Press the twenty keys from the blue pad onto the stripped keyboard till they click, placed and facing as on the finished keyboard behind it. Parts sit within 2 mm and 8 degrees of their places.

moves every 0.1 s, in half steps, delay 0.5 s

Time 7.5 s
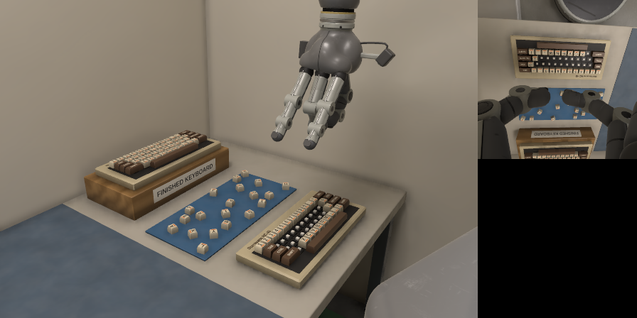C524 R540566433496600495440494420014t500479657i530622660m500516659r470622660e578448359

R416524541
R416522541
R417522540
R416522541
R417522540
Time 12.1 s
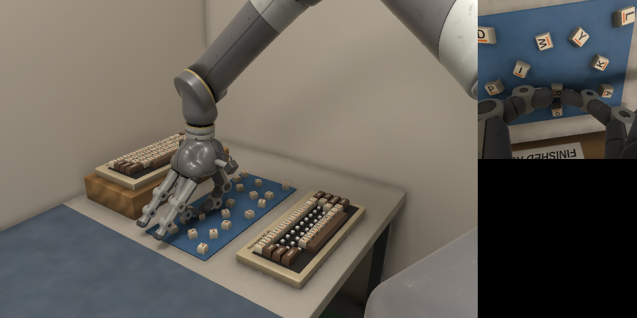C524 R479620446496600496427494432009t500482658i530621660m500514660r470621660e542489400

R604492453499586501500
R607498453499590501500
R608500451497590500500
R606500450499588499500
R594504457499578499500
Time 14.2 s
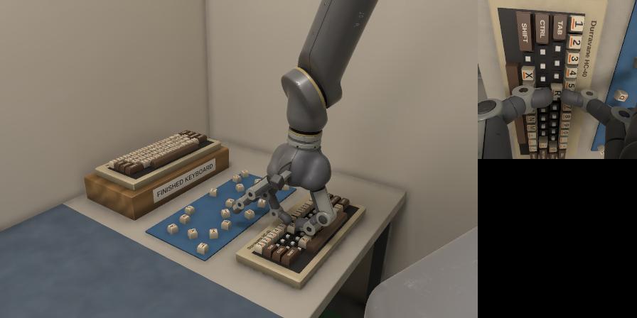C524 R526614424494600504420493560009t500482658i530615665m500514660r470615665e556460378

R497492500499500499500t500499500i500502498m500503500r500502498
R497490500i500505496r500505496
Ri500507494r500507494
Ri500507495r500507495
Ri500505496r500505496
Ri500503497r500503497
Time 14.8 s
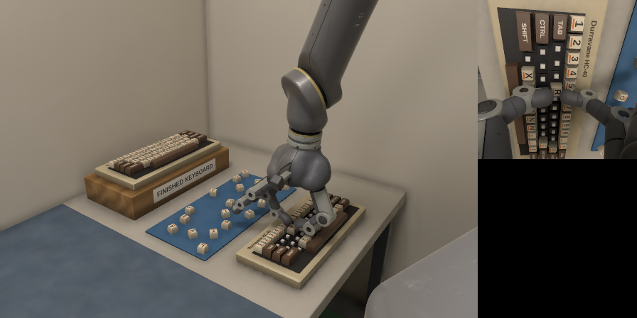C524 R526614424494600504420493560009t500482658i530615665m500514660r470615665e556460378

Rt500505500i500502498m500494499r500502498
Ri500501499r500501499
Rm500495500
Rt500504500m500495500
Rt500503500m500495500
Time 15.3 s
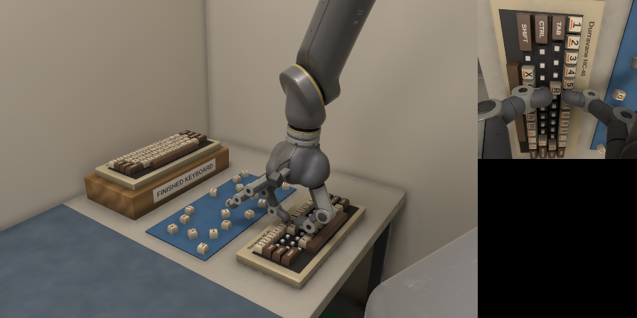C524 R526613424495600503420494560012t500482658i530624658m500516660r470624658e556459377

Rt500504500
R500506500t500501500m500499500
R501516499i500498502m500499499r500498501
R500526500i500497502m500498499r500497502
R500534500i500497503r500497503
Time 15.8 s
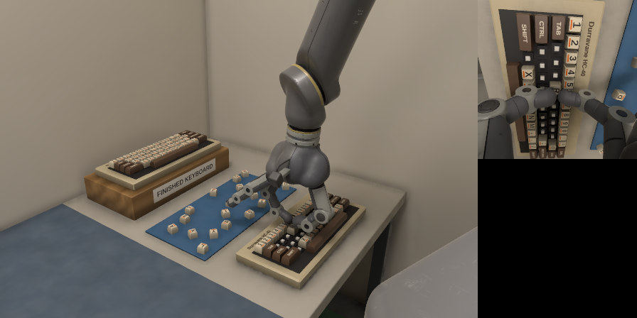C524 R526613424495600503420494560001t500486658i530625657m500510660r470625657e556459377

R500538500i500498502
R499536501i500498501r500498502
Ri500499500
hold
Ri500501500
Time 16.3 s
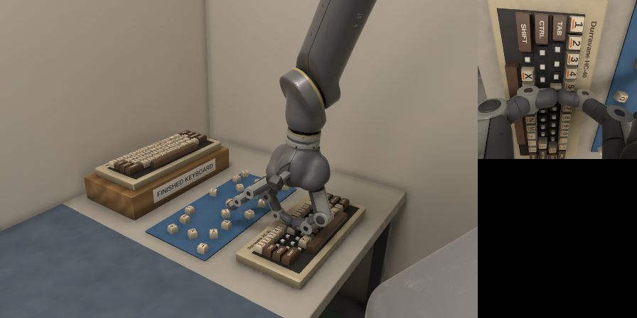C524 R526614424495600504420494560000t500488656i530623658m500508659r470622658e555460379

R500514500t500500504m500499503
R500480500t500497504i500501500m500503503r500502498
R486460503500492500500t500493503i500502498m500508502r500504497
R463462504500478500500t500493501i500503497m500509501r500504496
R431480506500462500500
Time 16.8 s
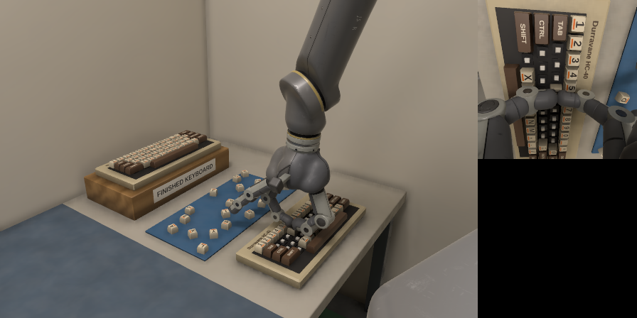C524 R526615424495600504420494560000t500488654i530621660m500509657r470620661e555461379

R401494513500446500500t500497500
R386510515500436500500m500501500
R381530514500432500500
R394540512501440501500
R420536509501456501500
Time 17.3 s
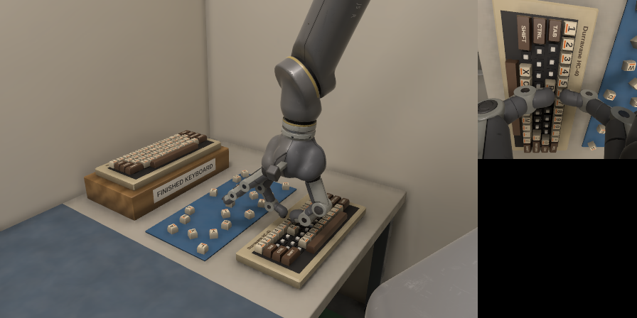C524 R522609424495600503416494553009t500483658i530623658m500515660r470623658e556458376

R453522505501472501500
R482508502
R497502500
hold
hold
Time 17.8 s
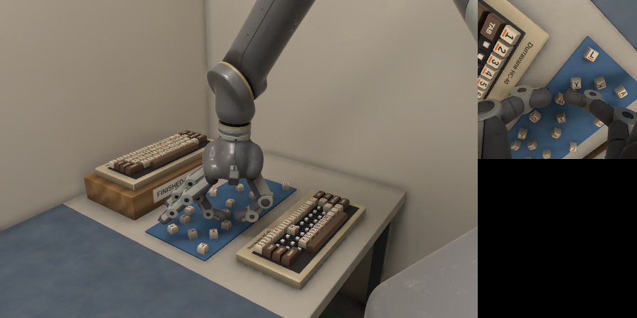C524 R493614428494600500400494499014t500480658i530625657m500518660r470624657e545469385

R501510501
R501518501
R500516500
R500510500
hold
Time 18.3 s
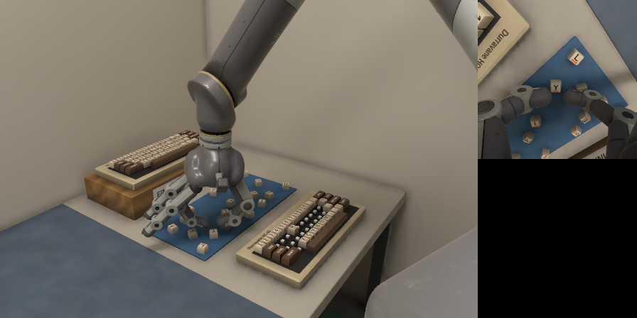C524 R487616428494600499401494486014t500480658i530625657m500518660r470624657e542473388

R500502500
hold
hold
Rt500504500m500495500
Rt500505500
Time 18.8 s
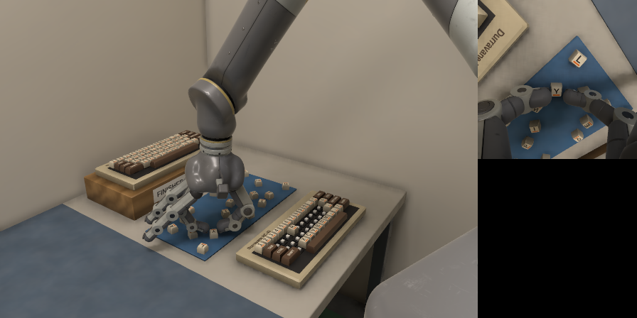C524 R487620429494600499401494487014t500480658i530625657m500518660r470624657e541475389

Rt500505500m500495500
Rt500504500m500494499
Rt500500499i500498502m500496498r500499501
Ri500494505r500497503
R500498500i500493506m500497497
R500482500i500494505r500495504
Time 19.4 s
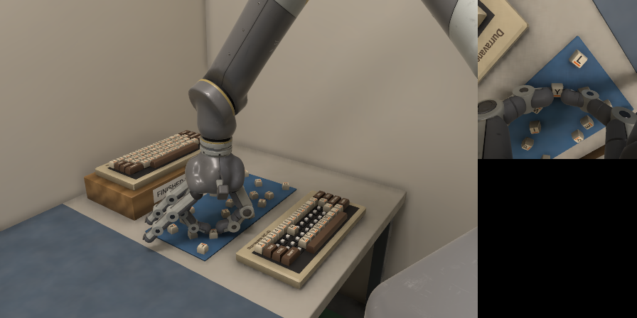C524 R487620429494600500401494487009t500483658i530625657m500515661r470624657e541475390

R503464500500502500500i500494504r500494505
R508450500500512500500
R518446501500526500500t500502499i500497502m500499500r500495504
R533464501499546501500i500499501r500496503
R544486503499562501500
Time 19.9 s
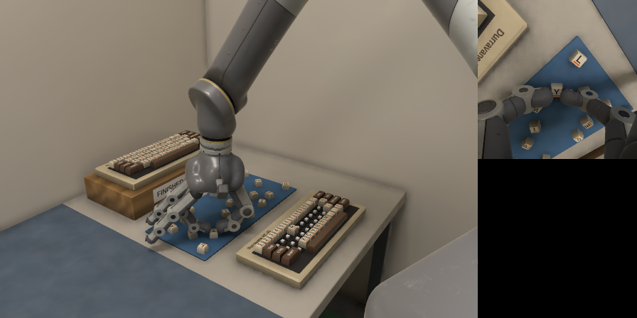C524 R487619429494600499401494487009t500482658i530619662m500514660r470622659e541475389

R551498505499574499500
R552500503499580499500t500502499m500497499r500499501
R554500502500582500500
R557500505500582500500
R555500503500582500500
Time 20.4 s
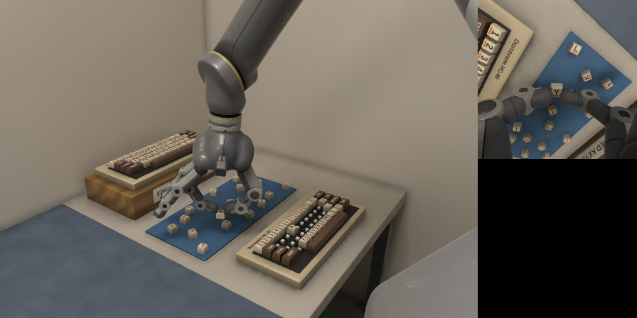C524 R492608429493600501401493513009t500482658i530614665m500514660r470615665e545467383

R555502503501582499500
R555500503501580499500
R555500503500580500500
R555500503500582500500
R554500505500580500500
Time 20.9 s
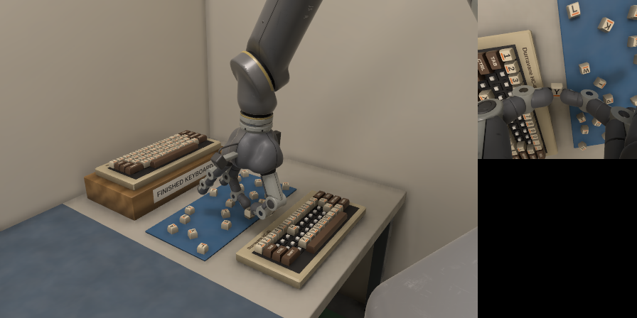C524 R507608430495600505439493579008t500482658i530614666m500514661r470614666e545462376

R550500503500576497500
R545502502500568497500
R534508502501552499500
R523512502500534500500
R511508503500516500500
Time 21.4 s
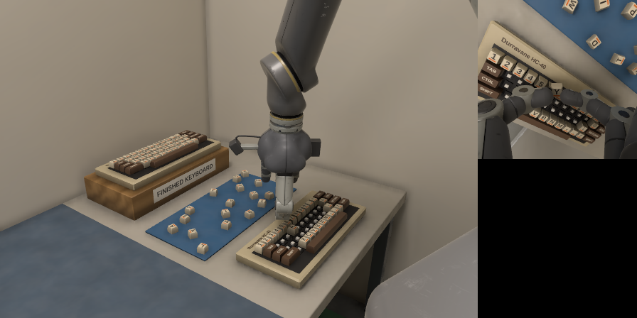C524 R523608431500600507514493599008t500482658i530614666m500514661r470613666e542459371

hold
hold
hold
R500512497
R501524496
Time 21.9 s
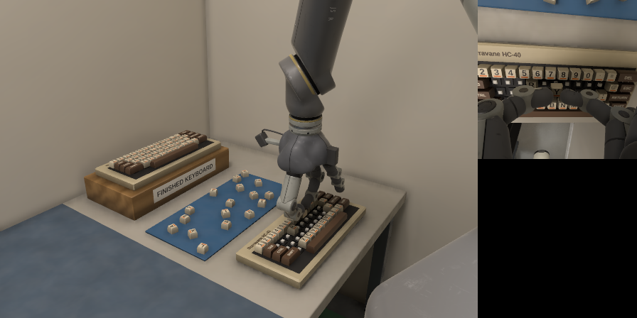C524 R532610432504600506560493580008t500482658i530614666m500514661r470613666e539460371

R500522497
R499512499
R500506500
R500502500
hold
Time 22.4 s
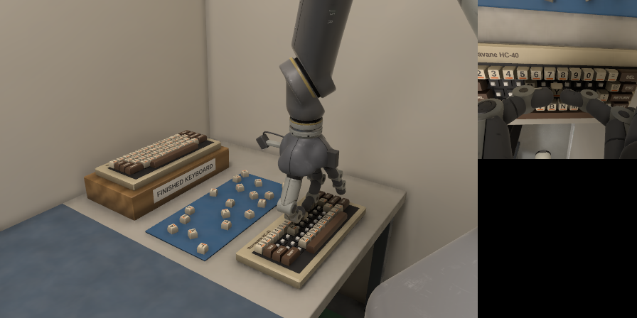C524 R532612431504600506560493580008t500482658i530613666m500514661r470613666e538461371

hold
Rt500501500m500498499
Rt500499500m500499500
Rt500498500m500502500
hold
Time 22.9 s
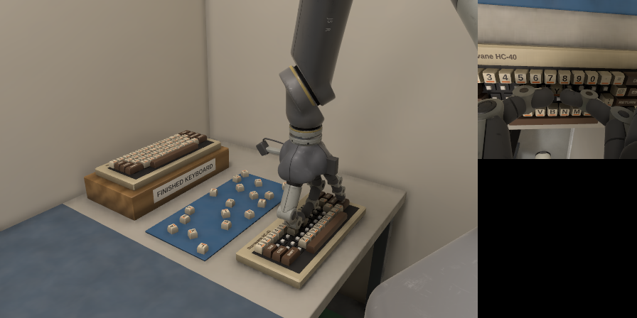C524 R532614431504600506560493580008t500483657i530613666m500513661r470613666e537463373

Rt500499500
Ri500505496m500502500r500505496
R500496500i500508494r500508494
R501492501499500501500i500509493r500509493
R501490501r500506495
Ri500504497r500504497
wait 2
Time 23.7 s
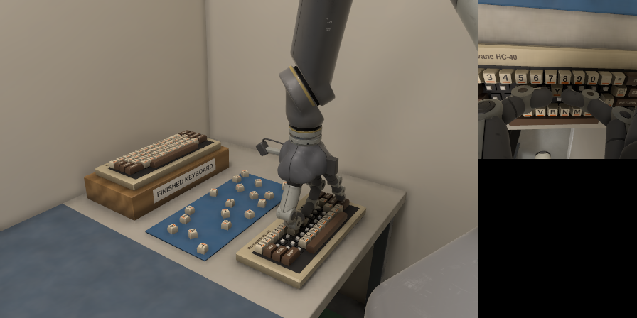C524 R532614431504600506560493580011t500481658i530614665m500515661r470614665e537463373

Rt500505500m500494499
Rr500502498
Rr500502498
Rt500504500m500495500
Rt500503500m500496500
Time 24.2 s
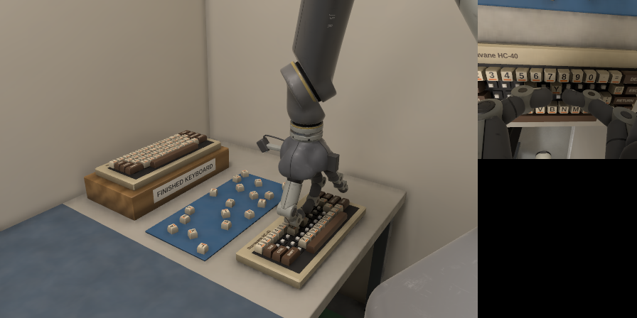C524 R532613431503600505560494580012t500481657i530624657m500516661r470624658e538462373

Rt500504500m500496500
R500506500t500504500
R500516500t500500499m500499500r500502498
R500524500t500500499i500499501m500498499r500501499
R500534500i500498501
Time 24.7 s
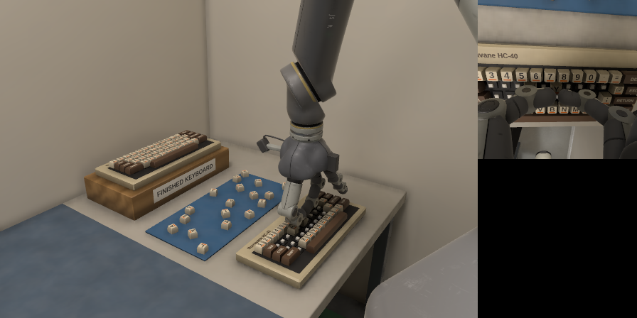C524 R532613431503600505560494580001t500486658i530624657m500510660r470622659e538462373

R500538500
Ri500498501
Ri500498502r500502498
hold
hold
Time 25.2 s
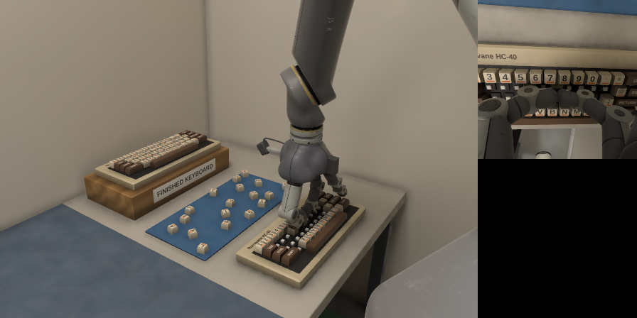C524 R532614431503600506560494580000t500488656i530624657m500508659r470621660e538463374

R500498500t500500504m500498503r500504496
R496466504499502499500t500497504i500502498m500503503r500505496e509482479
R485458524499510499500t500493502i500504497m500508501r500503497
R471468547500518500500t500493500i500504496m500509500r500503497
R449490579500528500500r500505496
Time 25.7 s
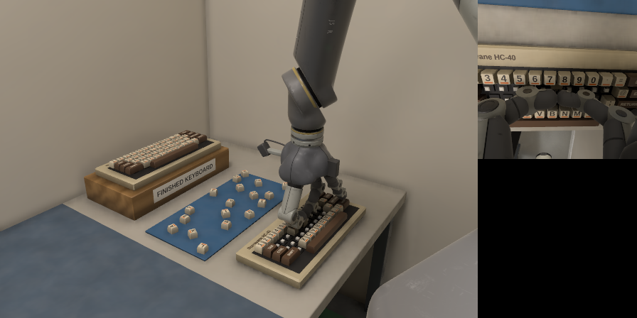C524 R533615431503600506560494580000t500488654i530621660m500509657r470620662e538463375

R436502602500538500500t500497500r500503497
R433520610501542499500i500501499
R434536606501540499500r500505496
R445540586500532500500r500508493
R460532562501522501500
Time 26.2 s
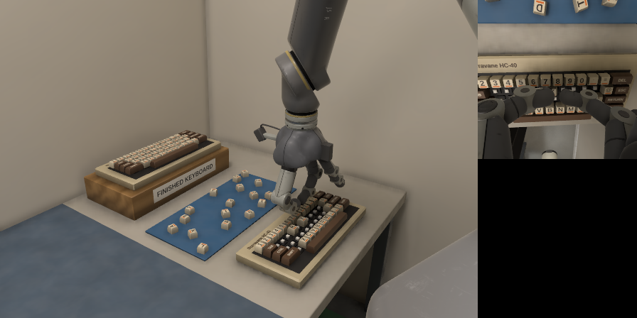C524 R529608437503600505566494575009t500483658i530623658m500515660r470619662e538462373

R481516532503512503500r500504496
R496504510
hold
hold
R500510500500502500500
